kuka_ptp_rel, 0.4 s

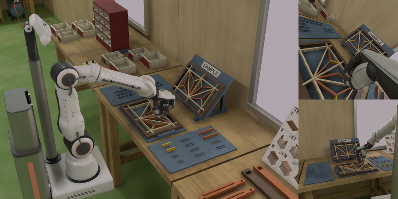R joints -8 -10 128 28 31 -59, 537 146 56, 7 3 -100, 85 52 8, 12, tips 21 51 176, 34 83 178, 8 85 179, -14 60 81, -32 59 74. Torso joints 329. Base. Camera -160 -1535 1233, 30 80 -51, 93 -36 -2

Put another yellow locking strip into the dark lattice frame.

PTP_REL {A1 12.17, A2 2.00, A3 -3.17, A4 5.57, A5 20.65, A6 -34.74}
GRIP(12.2)
SET_thumb({thumb_x -0.1, thumb_y -1.2, thumb_z 0.2})
SET_middle({middle_x 0.0, middle_y -1.4, middle_z -0.7})
SET_ring({ring_x 0.2, ring_y -3.7, ring_z 6.4})
SET_little({little_x 0.3, little_y -1.0, little_z 5.6})
